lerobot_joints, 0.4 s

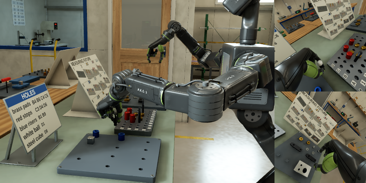R joints 51 74 -12 110 79 -96 19, 432 -404 223, 0 0 -100, 100 9 0, 28, tips 15 17 124, 15 76 125, 6 44 75, -10 40 66, -21 39 60. L joints 73 57 -73 96 92 -53 17, 528 194 58, -15 -34 -93, -91 41 0, 5, tips 15 -32 124, 16 -59 125, 7 -45 63, -10 -42 56, -22 -42 51. Torso joints 410. Base. Camera 296 1172 399, 14 -96 -22, -99 -15 2
{"right_j1.pos": 50.9, "right_j2.pos": 73.8, "right_j3.pos": -12.5, "right_j4.pos": 109.8, "right_j5.pos": 78.7, "right_j6.pos": -95.6, "right_j7.pos": 19.0, "right_grip.pos": 29, "right_thumb_x.pos": 15.2, "right_thumb_y.pos": 16.9, "right_thumb_z.pos": 124.4, "right_index_x.pos": 15.1, "right_index_y.pos": 76.3, "right_index_z.pos": 125.5, "right_middle_x.pos": 6.4, "right_middle_y.pos": 43.9, "right_middle_z.pos": 74.7, "right_ring_x.pos": -9.8, "right_ring_y.pos": 40.1, "right_ring_z.pos": 66.1, "right_little_x.pos": -21.0, "right_little_y.pos": 39.5, "right_little_z.pos": 59.7, "left_j1.pos": 72.6, "left_j2.pos": 57.3, "left_j3.pos": -72.6, "left_j4.pos": 96.0, "left_j5.pos": 92.0, "left_j6.pos": -52.8, "left_j7.pos": 17.1, "left_grip.pos": 5, "left_thumb_x.pos": 15.0, "left_thumb_y.pos": -32.2, "left_thumb_z.pos": 124.2, "left_index_x.pos": 16.4, "left_index_y.pos": -59.2, "left_index_z.pos": 125.2, "left_middle_x.pos": 6.7, "left_middle_y.pos": -45.2, "left_middle_z.pos": 63.3, "left_ring_x.pos": -10.4, "left_ring_y.pos": -41.9, "left_ring_z.pos": 56.2, "left_little_x.pos": -21.8, "left_little_y.pos": -41.6, "left_little_z.pos": 51.3, "t1.pos": 410.3, "forward.pos": 0.0, "left.pos": 0.0, "turn_left.pos": 0.0}

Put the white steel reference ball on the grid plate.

{"right_j1.pos": 51.2, "right_j2.pos": 73.7, "right_j3.pos": -12.6, "right_j4.pos": 109.8, "right_j5.pos": 78.6, "right_j6.pos": -95.9, "right_j7.pos": 19.1, "right_grip.pos": 30, "right_thumb_x.pos": 14.6, "right_thumb_y.pos": 16.7, "right_thumb_z.pos": 124.7, "right_index_x.pos": 15.4, "right_index_y.pos": 76.1, "right_index_z.pos": 125.4, "right_middle_x.pos": 6.4, "right_middle_y.pos": 44.0, "right_middle_z.pos": 74.7, "right_ring_x.pos": -9.9, "right_ring_y.pos": 40.1, "right_ring_z.pos": 65.4, "right_little_x.pos": -20.7, "right_little_y.pos": 39.5, "right_little_z.pos": 59.7, "left_j1.pos": 73.6, "left_j2.pos": 52.7, "left_j3.pos": -77.1, "left_j4.pos": 102.3, "left_j5.pos": 82.1, "left_j6.pos": -49.7, "left_j7.pos": 31.1, "left_grip.pos": 0, "left_thumb_x.pos": 18.0, "left_thumb_y.pos": -49.2, "left_thumb_z.pos": 118.2, "left_index_x.pos": 18.6, "left_index_y.pos": -43.0, "left_index_z.pos": 118.7, "left_middle_x.pos": 6.7, "left_middle_y.pos": -45.2, "left_middle_z.pos": 63.2, "left_ring_x.pos": -10.5, "left_ring_y.pos": -42.5, "left_ring_z.pos": 55.4, "left_little_x.pos": -21.4, "left_little_y.pos": -41.6, "left_little_z.pos": 51.4, "t1.pos": 409.3, "forward.pos": 0.0, "left.pos": -0.1, "turn_left.pos": 0.0}
